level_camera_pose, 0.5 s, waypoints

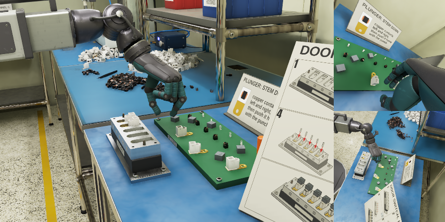R -13 284 804, -3 99 -12, 97 0 -23, 23, tips 15 28 122, 23 67 123, 6 67 123, -8 31 78, -18 32 70. Base. Camera 368, -1 34 94, 100 4 0
R497571451497599488597500477023t500500500i500500500m500500500r500500500l500500500 B500500500

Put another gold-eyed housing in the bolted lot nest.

R505576453488599494544500410023r500500499l500500501
